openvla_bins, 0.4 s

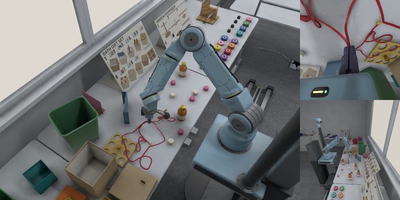R -3 110 1224, -2 65 76, -11 76 -64, 0. Base. Camera 1093, 1 -65 -76

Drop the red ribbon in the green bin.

127 88 84 130 127 129 0 128 128 128
